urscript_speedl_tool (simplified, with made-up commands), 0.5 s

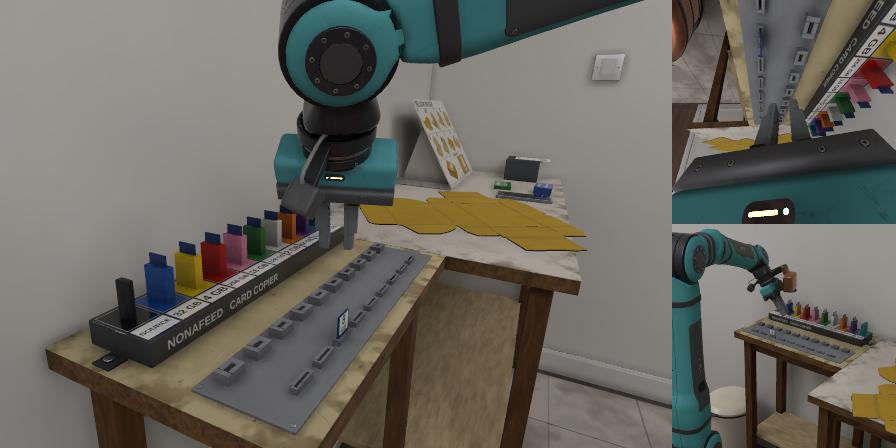R 7 148 448, 3 86 50, -100 -1 8, 16. Camera 258, 1 29 96, 100 -4 0

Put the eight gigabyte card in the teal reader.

speedl(in_tool([0.087, -0.021, 0.040, 0.28, -0.01, 0.48]), a=5)
rq_move(218)
